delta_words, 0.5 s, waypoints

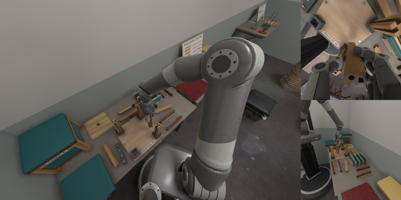R -10 713 355, 8 99 -8, 9 7 99, 28, tips 0 -23 175, 30 14 175, 0 29 179, -30 14 175. Base. Head 19 55. Camera 961, 0 82 58, 100 0 0

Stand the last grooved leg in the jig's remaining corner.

R left 84 up 9 near 120 tipnear 1 ccw 27 tipright 1 close 15t500511496i500499500m500480493r500501500 B500500500
